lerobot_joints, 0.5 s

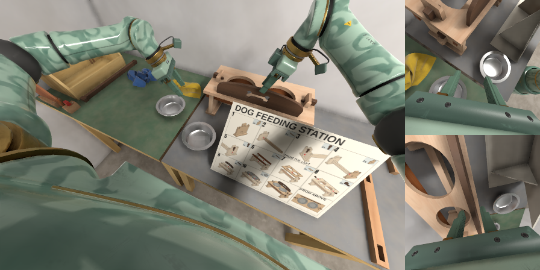R joints 88 2 -64 50 -139 114 97, 595 3 255, 0 26 -96, -100 0 0, 34. L joints 88 69 -86 99 -96 76 -63, 497 307 213, 17 -45 -88, -92 -39 1, 54. Torso joints 351. Base. Camera 124 30 574, 48 23 -84, 43 -90 0
{"right_j1.pos": 88.1, "right_j2.pos": 2.2, "right_j3.pos": -64.3, "right_j4.pos": 50.2, "right_j5.pos": -139.3, "right_j6.pos": 113.6, "right_j7.pos": 97.4, "right_grip.pos": 31, "left_j1.pos": 88.0, "left_j2.pos": 68.7, "left_j3.pos": -86.0, "left_j4.pos": 99.4, "left_j5.pos": -96.0, "left_j6.pos": 76.5, "left_j7.pos": -62.7, "left_grip.pos": 49, "t1.pos": 351.3, "forward.pos": 0.0, "left.pos": 0.0, "turn_left.pos": 0.0}

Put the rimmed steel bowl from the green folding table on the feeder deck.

{"right_j1.pos": 89.6, "right_j2.pos": 2.6, "right_j3.pos": -64.5, "right_j4.pos": 50.3, "right_j5.pos": -138.8, "right_j6.pos": 115.0, "right_j7.pos": 96.8, "right_grip.pos": 31, "left_j1.pos": 78.7, "left_j2.pos": 72.2, "left_j3.pos": -86.2, "left_j4.pos": 86.7, "left_j5.pos": -88.4, "left_j6.pos": 69.8, "left_j7.pos": -77.3, "left_grip.pos": 64, "t1.pos": 351.2, "forward.pos": -0.1, "left.pos": 0.0, "turn_left.pos": 0.0}
